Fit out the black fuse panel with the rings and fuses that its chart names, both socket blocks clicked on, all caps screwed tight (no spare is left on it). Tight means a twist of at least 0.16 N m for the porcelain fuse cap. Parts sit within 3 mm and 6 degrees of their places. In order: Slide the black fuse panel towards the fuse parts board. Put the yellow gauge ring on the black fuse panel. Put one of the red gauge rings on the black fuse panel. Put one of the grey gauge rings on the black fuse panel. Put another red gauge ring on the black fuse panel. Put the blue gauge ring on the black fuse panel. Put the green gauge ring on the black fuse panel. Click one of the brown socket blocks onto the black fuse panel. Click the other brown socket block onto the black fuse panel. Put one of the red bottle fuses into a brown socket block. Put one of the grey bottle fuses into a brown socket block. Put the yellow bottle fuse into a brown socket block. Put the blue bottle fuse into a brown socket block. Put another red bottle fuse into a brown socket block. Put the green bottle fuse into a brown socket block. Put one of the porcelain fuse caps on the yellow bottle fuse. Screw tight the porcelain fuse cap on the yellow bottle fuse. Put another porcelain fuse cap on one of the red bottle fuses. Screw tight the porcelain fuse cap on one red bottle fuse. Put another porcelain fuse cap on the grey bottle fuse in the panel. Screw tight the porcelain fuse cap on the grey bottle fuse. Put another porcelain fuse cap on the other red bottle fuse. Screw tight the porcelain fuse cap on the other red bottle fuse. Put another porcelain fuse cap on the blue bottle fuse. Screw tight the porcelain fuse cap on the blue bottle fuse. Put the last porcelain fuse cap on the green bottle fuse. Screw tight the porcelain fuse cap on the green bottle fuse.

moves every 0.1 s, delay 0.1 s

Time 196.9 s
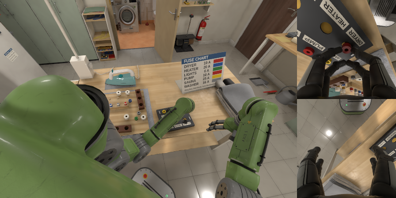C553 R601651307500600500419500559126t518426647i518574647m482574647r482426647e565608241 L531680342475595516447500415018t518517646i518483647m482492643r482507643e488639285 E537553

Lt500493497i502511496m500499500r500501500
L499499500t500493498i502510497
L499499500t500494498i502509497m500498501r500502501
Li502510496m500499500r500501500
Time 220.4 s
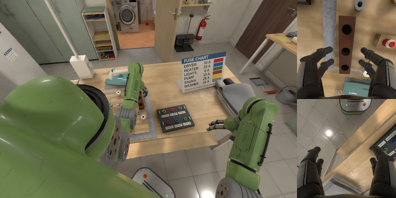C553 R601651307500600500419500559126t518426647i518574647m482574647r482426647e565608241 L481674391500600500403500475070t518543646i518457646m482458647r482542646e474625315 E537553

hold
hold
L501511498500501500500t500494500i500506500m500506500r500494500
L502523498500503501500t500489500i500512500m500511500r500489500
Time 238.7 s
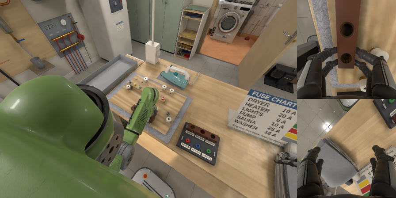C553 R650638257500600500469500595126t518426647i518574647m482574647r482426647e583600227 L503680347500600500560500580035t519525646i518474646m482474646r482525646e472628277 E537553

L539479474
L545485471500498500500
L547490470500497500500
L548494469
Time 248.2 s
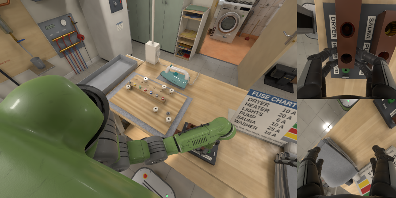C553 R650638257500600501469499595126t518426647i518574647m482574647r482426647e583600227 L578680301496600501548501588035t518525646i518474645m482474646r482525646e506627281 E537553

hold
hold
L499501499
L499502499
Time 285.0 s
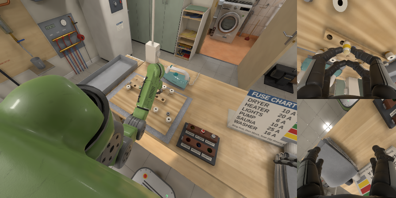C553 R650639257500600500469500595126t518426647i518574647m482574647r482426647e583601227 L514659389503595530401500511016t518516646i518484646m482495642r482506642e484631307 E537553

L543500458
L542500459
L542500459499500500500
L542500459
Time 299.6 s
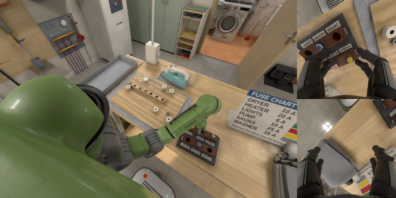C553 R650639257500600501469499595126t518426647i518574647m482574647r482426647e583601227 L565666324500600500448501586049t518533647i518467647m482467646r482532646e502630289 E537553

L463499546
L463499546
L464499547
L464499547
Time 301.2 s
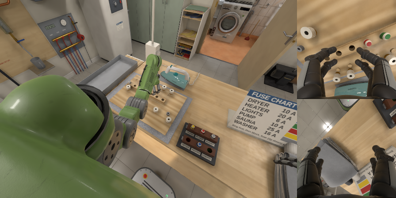C553 R650639257500600501469499595126t518426647i518574647m482574647r482426647e583601226 L506666400500600499448501586049t518533647i518467647m482467646r482532646e485617328 E537553

L481507525
L490506512
hold
hold
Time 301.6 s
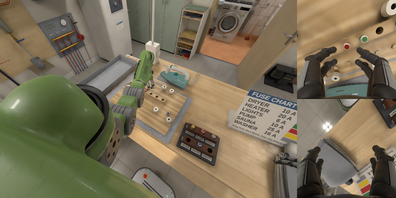C553 R650639257500600500469500595126t518426647i518574647m482574647r482426647e583601226 L497669412500600499448501586050t518533647i518467647m482467646r482532646e482610336 E537553

hold
hold
hold
L501499499
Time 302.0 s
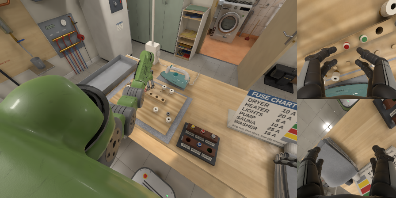C553 R650639257500600500469500595126t518426647i518574647m482574647r482426647e583601226 L497669412500600500448500586050t518533647i518467647m482467646r482532646e482610336 E537553

hold
hold
hold
L499510498t500493500i500506500m500505501r500495501
L499520498t500488500i500511500m500511501r500489501
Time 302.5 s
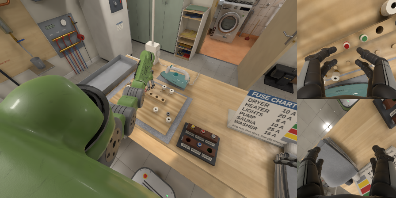C553 R650639257500600500469500595126t518426647i518574647m482574647r482426647e583601226 L498669412500600500448500586050t518533647i518467647m482467646r482532646e482610336 E537553

L499521498t500487500i500512500m500512500r500488500
L499513500t500488500i500513500m500513500r500487500
L499507499t500494500i500506500m500506500r500494500
Lt500496500i500506500m500506500r500494500
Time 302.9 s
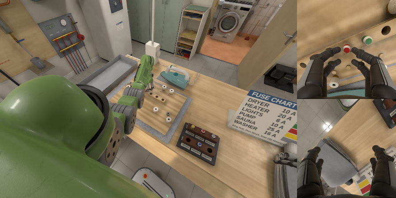C553 R650639257500600500469500595126t518426647i518574647m482574647r482426647e583601226 L498675412500600500448500586026t518520647i518478647m482478647r482522647e482611336 E537553

Lt500495498i500506498m500505498r500494498
Lt500489495i500515494m500514494r500486494
Lt500485494i500521491m500517492r500483492
Lt500488495i500518493m500511495r500489495
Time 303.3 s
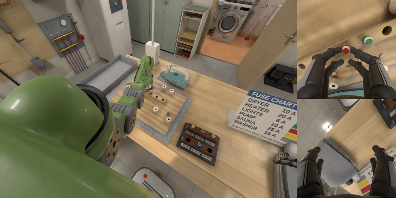C553 R650639257500600500469500595126t518426647i518574647m482574647r482426647e583601226 L497677412500600500448500586017t518515647i518482647m482488645r482511645e482611336 E537553

Li500516493m500504498r500496498
L500497498t500490496i500515494m500503499r500497499
L500487498i500514494m500502499r500498499
L500474498i500514495
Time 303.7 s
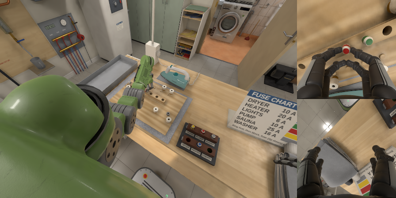C553 R650639257500600500469500595126t518426647i518574647m482574647r482426647e583601226 L498676412500600500448500586017t518515647i518483647m482493643r482506643e482611336 E537553

L503461494t500491496i500513495m500502499
L507457487500499500500
L517470472
L526487459499498500500t500489496i500515494m500504498r500496498
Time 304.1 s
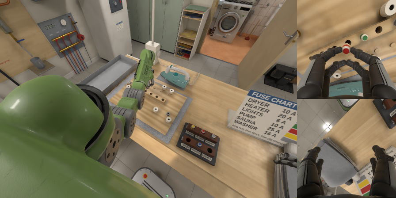C553 R650639257500600500469500595126t518426647i518574647m482574647r482426647e583601226 L499663410500600501448499585017t518515646i518482646m482493643r482506643e483611334 E537553

L531498452i500517494m500505498r500495498
L532499452499499500500t500488495i500517493m500506497r500494497
L532500451499499500500m500505498
L531500451499498500500r500495498
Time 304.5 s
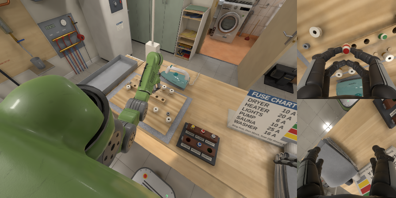C553 R650639257500600500469500595126t518426647i518574647m482574647r482426647e583601226 L511660393500600501446499584017t518515647i518483646m482493642r482506643e487619322 E537553

L531500451499498500500
L531500452499498500500
L531500452
L531501452498498500500
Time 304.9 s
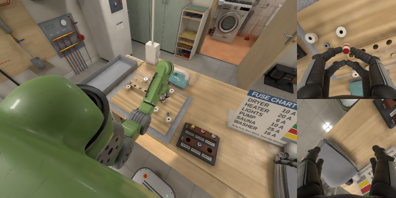C553 R650639257500600500469500595126t518426647i518574647m482574647r482426647e583601227 L524660374500600501444499583016t518515646i518483646m482493643r482506643e490624309 E537553

L531501452
L531500452499498500500
L531500452
L530500452499498500500
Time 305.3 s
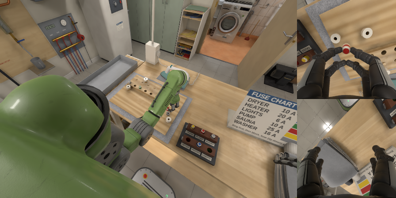C553 R650639257500600500469500595126t518426647i518574647m482574647r482426647e583601227 L537660354500600501442499581016t518515646i518483646m482493643r482506643e492626298 E537553

L530500452
L531499452499498500500
L531500452
L530500453499499499500
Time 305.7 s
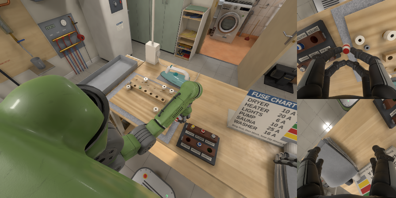C553 R650639257500600500469500595126t518426647i518574647m482574647r482426647e583601227 L550660335500600501440499580016t518515646i518483646m482493643r482506643e494625290 E537553

L530501453499499499500
L528503456
L519513468499499500500
L510520483
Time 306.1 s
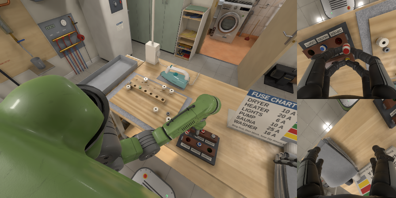C553 R650639257500600500469500595126t518426647i518574647m482574647r482426647e583601227 L563661317500600501439499579016t518515646i518483646m482493643r482506643e499626285 E537553

L502515494499499499500
L499505499
hold
hold
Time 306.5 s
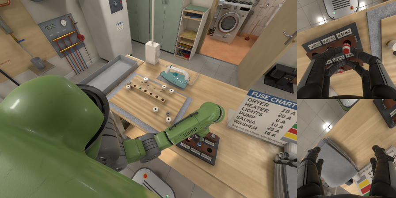C553 R650639257500600500469499595126t518426647i518574647m482574647r482426647e583601227 L566667312500600500438500578016t518515646i518483646m482493643r482506643e499630283 E537553

hold
hold
hold
L498500501
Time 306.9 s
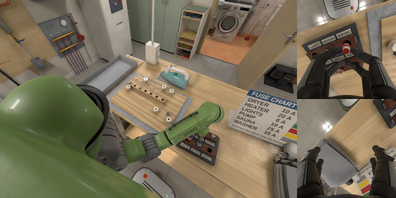C553 R650639257500600501469499595126t518426647i518574647m482574647r482426647e583601227 L566667312500600500438500578016t518515646i518483646m482493643r482506643e499631283 E537553

hold
hold
hold
L498502500
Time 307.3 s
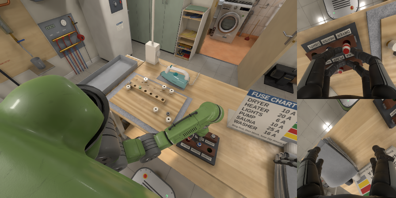C553 R650639257500600500469499595126t518426647i518574647m482574647r482426647e583601227 L566667312500600500438500578016t518515646i518483646m482493643r482506643e499631283 E537553

L498505500
L498507500
L498507500
L498508500e499502499
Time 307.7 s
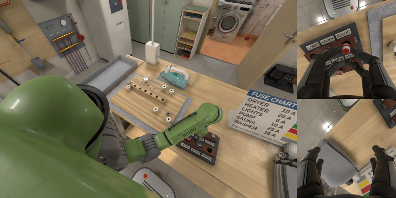C553 R650639257500600501469499595126t518426647i518574647m482574647r482426647e583601227 L566669313500600500438500578016t518515646i518483646m482493643r482506643e499632283 E537553

L498509500e499502499
L498510499e498502499
L498510499
L499509500
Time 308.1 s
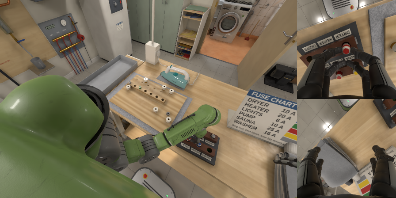C553 R650639257500600501469499595126t518426647i518574647m482574647r482426647e583602227 L566673312500600499438500578016t518515646i518483646m482493643r482506643e498633283 E537553

L499508500
L499505500
hold
L498499500
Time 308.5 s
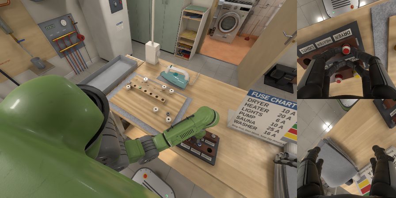C553 R650639257500600501469499595126t518426647i518574647m482574647r482426647e583602227 L566676312500600499438500578016t518515646i518483646m482493643r482506643e497634283 E537553

hold
Lt500492497i500512496m500503499r500497499
L499500500t500497499i500504499m500501500r500499500
Lt500501500i500499500m500499500r500501500
Lt500501500i500499500m500499500r500501500
Lt500502500i500499500m500498500r500502500
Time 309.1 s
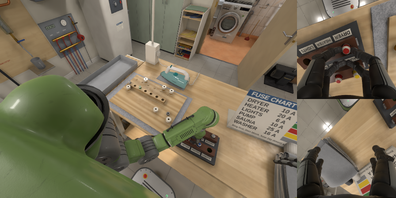C553 R650639257500600501469499595126t518426647i518574647m482574647r482426647e583602227 L566676313500600500438500578019t518516647i518481647m482492643r482507643e497634283 E537553

Lt500502500i500498500m500498500r500502500
Lt500505500i500495500m500493501r500508501
Lt500510500i500489500m500485503r500517503
L498497500t500513500i500487500m500480503r500521503
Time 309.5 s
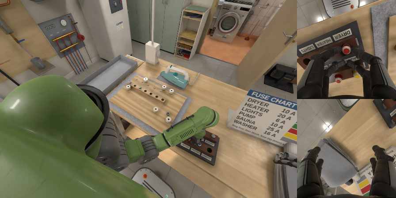C553 R650639257500600501469499595126t518426647i518574647m482574647r482426647e583602227 L566676313500600500438500578025t518519647i518479647m482489643r482510643e497634283 E537553

L498487500i500492500m500484502r500516502
L496477503m500490501r500510501
L487474516501500500500
L476478531501500500500
